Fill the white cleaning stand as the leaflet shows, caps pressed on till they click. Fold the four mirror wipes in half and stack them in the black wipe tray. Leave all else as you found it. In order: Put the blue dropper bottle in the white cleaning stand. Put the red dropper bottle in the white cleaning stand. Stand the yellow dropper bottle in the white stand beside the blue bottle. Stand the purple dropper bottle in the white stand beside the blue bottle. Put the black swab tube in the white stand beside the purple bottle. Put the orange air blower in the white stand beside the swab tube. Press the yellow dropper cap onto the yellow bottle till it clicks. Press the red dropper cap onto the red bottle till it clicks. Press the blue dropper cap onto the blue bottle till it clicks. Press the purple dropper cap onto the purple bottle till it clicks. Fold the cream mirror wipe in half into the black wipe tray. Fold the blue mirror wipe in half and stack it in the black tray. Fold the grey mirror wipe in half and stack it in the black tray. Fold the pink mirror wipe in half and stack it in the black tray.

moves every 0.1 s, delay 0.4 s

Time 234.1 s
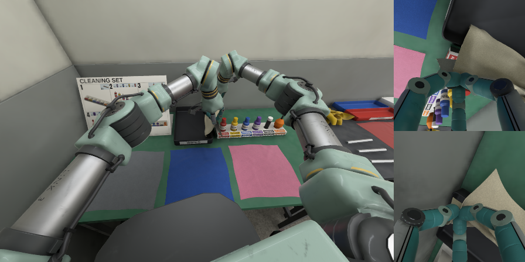C544 R523594421482588544492544410000t500491644i504505642m494504642e574551338 L520595369523596518416510554000t500507645i507499644m492494645e458550307 E483543

R477503497 L481504496498497500500
R478504497501497499500 L483505497498498500500e489509500
R480504498 L484505497498498500500e491510501
R481505497500498500500 L486506497498498500500
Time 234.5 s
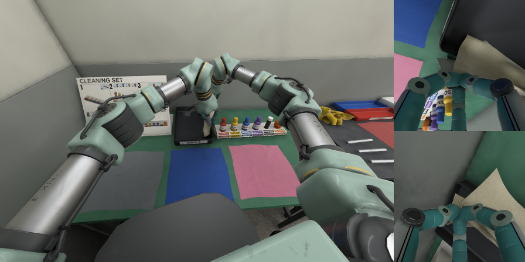C544 R515596420482588545495545411000t500491644i504505642m494504642e570552339 L514597368521596518414510551000t500507645i507499644m492494645e452551308 E483543

R483506497500498500500 L486506497
R483507497 L486507498499498500500
R484508497501498499500 L486508498499499500500
R484509497 L486508498499498500500
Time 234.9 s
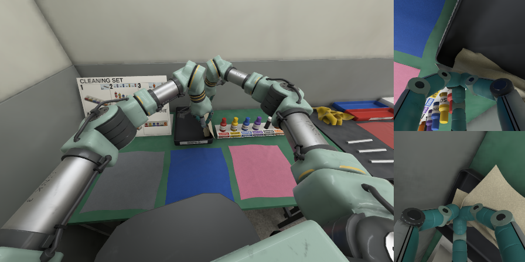C544 R506600419481587545498545411000t500491644i504505642m494504642e563554339 L507600366521596516413511548000t500507645i507499644m492494645e446555306 E483543

R484509497 L487509498498499500500
R485509497500499500500 L487509497498498500500
R485509497 L488510497
R486508497501498500500 L489509497499499500500
